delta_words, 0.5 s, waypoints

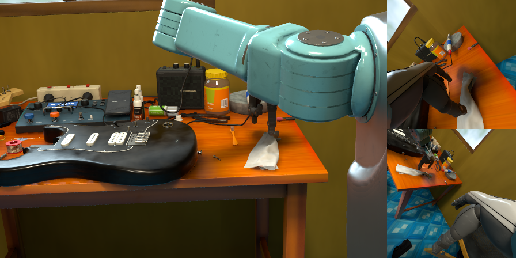R 503 253 1008, 0 100 0, -44 0 90, 96, tips 15 -12 123, 21 106 124, 4 106 125. L 151 394 1155, -1 100 1, 33 1 -94, 49, tips 15 -3 125, 15 -90 126, 6 -44 74. Camera 453, -1 33 94, 100 4 0

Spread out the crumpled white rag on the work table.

R right 0 L left 27 down 9 near 61 cw 35 close 1t500499500i500500500m500500500
